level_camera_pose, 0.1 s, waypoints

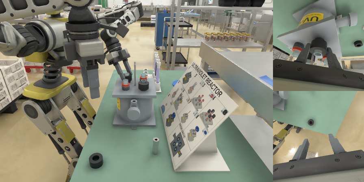R -112 192 394, 0 100 0, 47 0 -88, 58. L -48 323 803, 40 87 -30, 60 0 80, 46. Base. Camera 523, 0 45 89, 100 -1 0
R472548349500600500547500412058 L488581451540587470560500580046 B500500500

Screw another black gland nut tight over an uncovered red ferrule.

R472548349500600500548500412058 L488581451526587457586500551036
